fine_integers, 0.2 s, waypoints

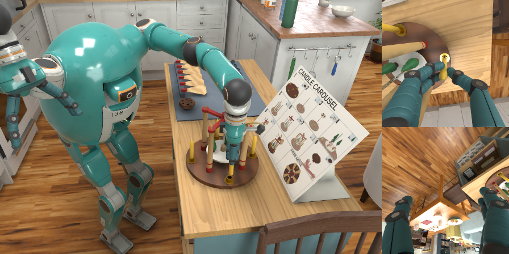R 334 -387 339, 34 0 -94, 0 100 0, 126, tips 0 -75 146, 12 74 147, -12 74 147. L 628 -23 122, 2 4 -100, 46 -89 -2, 2, tips 0 10 145, 12 -9 146, -12 -10 146. Base. Camera 901 -633 728, -46 66 -60, 82 58 1
33387,-38668,33889,-46,27910,13,12610,0,-7491,14558,1151,7365,14673,-1152,7365,14673,62821,-2311,12237,-30214,-7381,-391,225,0,1003,14505,1151,-912,14631,-1152,-954,14612,0,0,0

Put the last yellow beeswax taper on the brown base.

33377,-38676,33883,-46,27910,13,12610,0,-7487,14560,1151,7360,14675,-1152,7360,14675,62824,-2298,11809,-30222,-7410,-385,0,0,232,14202,1151,-175,14358,-1151,-298,14366,-9,-2,3
